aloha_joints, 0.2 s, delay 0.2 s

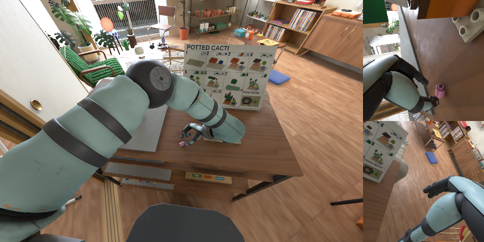R joints 112 96 -66 107 -132 124 -164, 449 -369 377, -8 4 -100, 90 -42 -9, 81, tips 13 -10 103, 18 89 104, 3 90 105. L joints 116 1 -120 77 144 -121 146, 422 37 32, -38 60 -71, -85 -53 0, 14, tips 13 -21 104, 13 -58 105, 6 -37 62. Torso joints 230. Base. Head 7 43. Camera 148 7 499, 62 9 -78, 12 -99 -2
[2.032, 0.024, -2.096, 1.345, 2.511, -2.116, 2.549, 0.17, 0.013, -0.021, 0.104, 0.013, -0.058, 0.105, 0.006, -0.037, 0.062, 1.956, 1.683, -1.154, 1.862, -2.311, 2.160, -2.866, 1.00, 0.013, -0.010, 0.103, 0.018, 0.089, 0.104, 0.003, 0.090, 0.105, 0.230, 0.000, 0.000, 0.000, 0.122, 0.748]

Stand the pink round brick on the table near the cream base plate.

[1.995, 0.017, -2.114, 1.356, 2.470, -2.081, 2.562, 0.20, 0.013, -0.020, 0.105, 0.013, -0.059, 0.105, 0.006, -0.037, 0.062, 1.956, 1.684, -1.154, 1.863, -2.311, 2.160, -2.866, 1.00, 0.013, -0.010, 0.103, 0.018, 0.089, 0.104, 0.003, 0.090, 0.105, 0.230, 0.000, 0.000, 0.000, 0.123, 0.748]
